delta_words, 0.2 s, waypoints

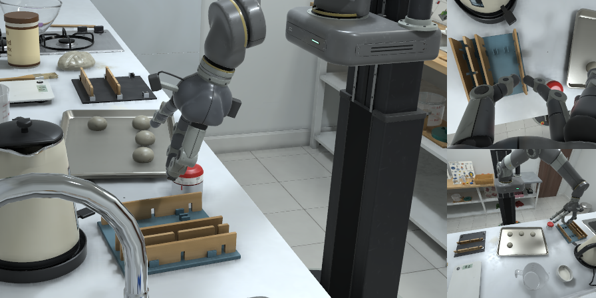R -65 528 1215, -35 93 4, -16 -10 98, 6, tips 0 -16 175, 30 124 157, 0 13 178, -30 124 157. Camera 643, 2 38 93, 100 -4 0

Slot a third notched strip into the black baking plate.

R right 15 down 1 near 50 tipnear 1 ccw 6 open 1t500500500i500501500m500500500r500501500
